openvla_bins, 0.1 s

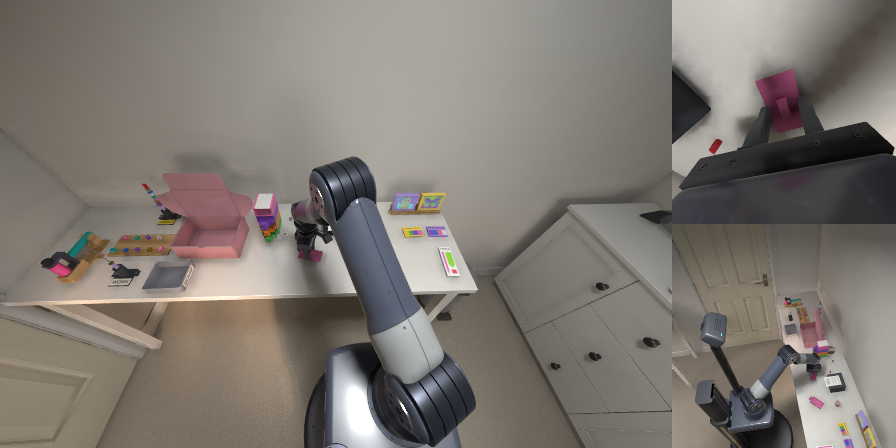R -100 109 872, 0 66 75, -22 73 -65, 40. Base. Head 0 49. Camera 751, 0 -66 -75

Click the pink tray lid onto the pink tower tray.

128 128 128 128 128 128 93 128 128 128 128 128
